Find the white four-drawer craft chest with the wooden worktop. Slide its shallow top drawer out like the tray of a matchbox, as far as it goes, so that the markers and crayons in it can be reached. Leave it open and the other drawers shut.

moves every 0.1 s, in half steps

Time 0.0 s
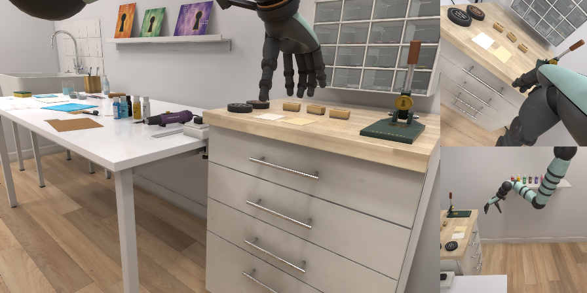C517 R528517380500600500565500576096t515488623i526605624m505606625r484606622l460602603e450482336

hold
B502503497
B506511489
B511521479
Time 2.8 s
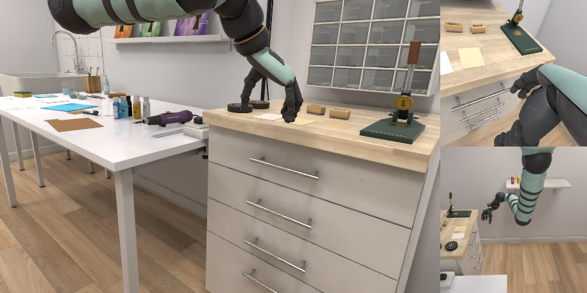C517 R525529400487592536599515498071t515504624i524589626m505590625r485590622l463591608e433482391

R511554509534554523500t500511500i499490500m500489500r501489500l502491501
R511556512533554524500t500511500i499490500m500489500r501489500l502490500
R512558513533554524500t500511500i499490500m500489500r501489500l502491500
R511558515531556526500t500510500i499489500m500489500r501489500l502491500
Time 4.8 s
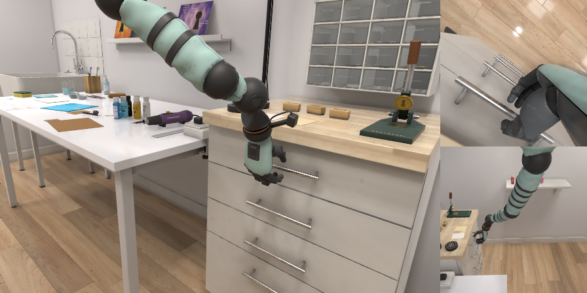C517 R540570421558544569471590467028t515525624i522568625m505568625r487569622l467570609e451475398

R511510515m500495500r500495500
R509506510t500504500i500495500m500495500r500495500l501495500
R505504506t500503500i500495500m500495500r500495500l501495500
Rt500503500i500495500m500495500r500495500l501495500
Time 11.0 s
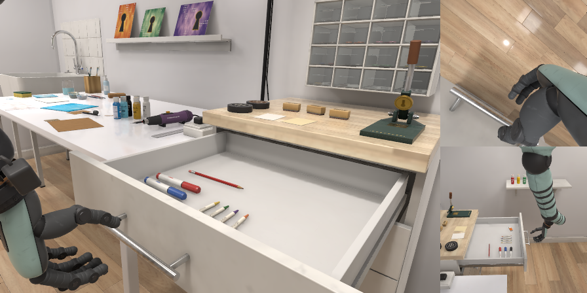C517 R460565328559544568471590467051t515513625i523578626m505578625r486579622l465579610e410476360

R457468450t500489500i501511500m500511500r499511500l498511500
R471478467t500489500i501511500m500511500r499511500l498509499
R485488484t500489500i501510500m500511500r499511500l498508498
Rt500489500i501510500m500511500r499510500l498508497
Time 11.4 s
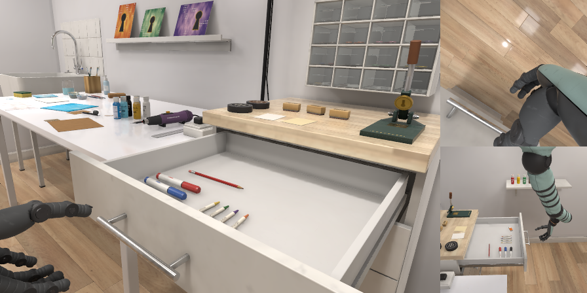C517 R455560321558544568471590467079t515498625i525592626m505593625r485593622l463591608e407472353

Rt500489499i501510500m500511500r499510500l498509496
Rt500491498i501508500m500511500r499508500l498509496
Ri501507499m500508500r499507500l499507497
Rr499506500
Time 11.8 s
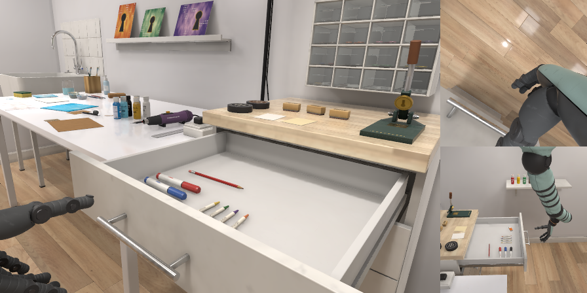C517 R455560322558544568471590467096t515488623i526603625m505605626r484604622l460601604e407472353

Ri500503499
hold
hold
hold
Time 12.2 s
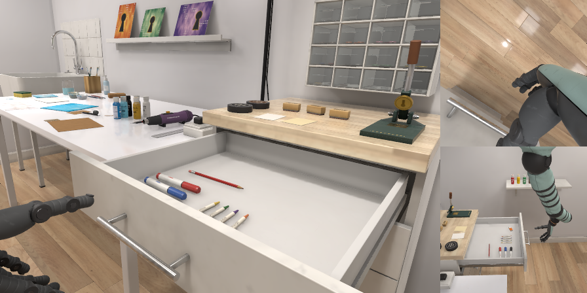C517 R455560322558544568471590467096t515488623i526606624m505606626r484607622l461601604e407472353

hold
hold
hold
hold
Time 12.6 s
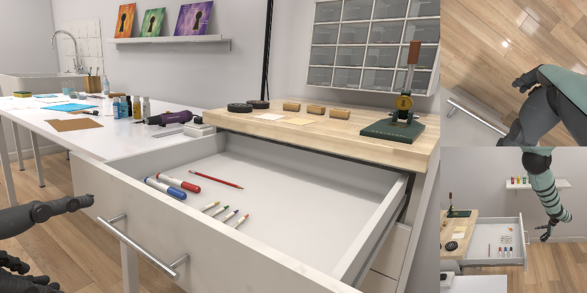C517 R455560322558544568471590467096t515488623i526606624m505606626r484607622l461601604e407472353

done
